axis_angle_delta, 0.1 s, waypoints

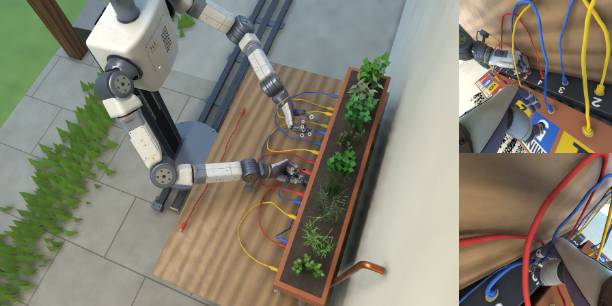R 711 -207 44, 98 -15 -16, 4 84 -55, 0, tips 15 48 122, 24 49 124, 5 47 123, -10 42 58, -21 41 53. L 704 -18 171, 99 4 -16, 6 83 55, 27, tips 15 -26 124, 24 -68 125, 6 -68 125, -10 -40 66, -21 -39 59. Base. Camera 746 -736 1422, -23 37 -90, 94 32 -10

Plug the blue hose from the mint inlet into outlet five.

right position: 1.0 0.1 -0.1; rotation: 0.24 -0.45 -0.86 0.6; thumb: 0.3 1.7 -0.8; index: -0.3 -0.8 -0.3; middle: 0.0 -0.8 -0.4; ring: 0.0 0.0 -0.1; little: 0.0 0.0 -0.1
left position: 0.3 0.0 -0.3; rotation: -0.65 0.71 -0.27 0.7; gripper: 2.7; thumb: 0.0 0.0 0.0; index: 0.0 0.0 0.0; middle: 0.0 0.0 0.0; ring: 0.0 0.0 0.1; little: 0.0 0.0 -0.1
base: 0.0 0.0 0.0
